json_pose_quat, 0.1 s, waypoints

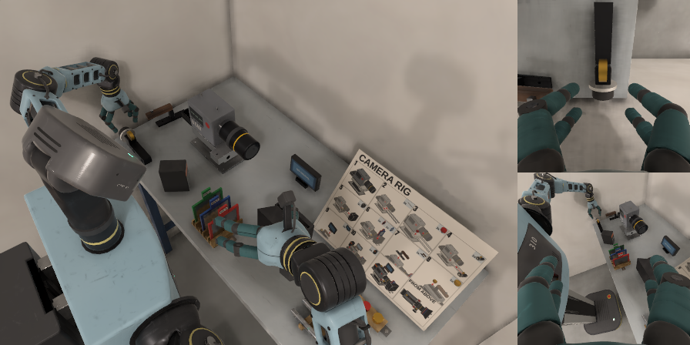R 282 -105 494, 4 84 -54, 96 -18 -22, 112, tips 19 -66 131, 19 66 131, -19 66 131, -19 -66 131. L 267 693 112, 0 0 -100, -100 -9 0, 60, tips 19 38 131, 19 -38 131, -19 -38 131, -19 38 131. Base. Camera 69 -417 1113, 36 51 -78, 82 -57 0
{"right": {"position": [0.282, -0.105, 0.494], "rotation": [0.375, -0.706, -0.520, -0.302], "gripper": 0.112, "thumb": [0.019, -0.066, 0.131], "index": [0.019, 0.066, 0.131], "middle": [-0.019, 0.066, 0.131], "ring": [-0.019, -0.066, 0.131]}, "left": {"position": [0.267, 0.693, 0.112], "rotation": [0.000, -0.739, 0.673, -0.001], "gripper": 0.060, "thumb": [0.019, 0.038, 0.131], "index": [0.019, -0.038, 0.131], "middle": [-0.019, -0.038, 0.131], "ring": [-0.019, 0.038, 0.131]}, "base": [0.000, 0.000, 0.000]}

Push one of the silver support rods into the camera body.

{"right": {"rotation": [0.375, -0.705, -0.520, -0.302]}, "left": {"position": [0.267, 0.693, 0.082], "rotation": [0.001, -0.736, 0.677, 0.005]}}
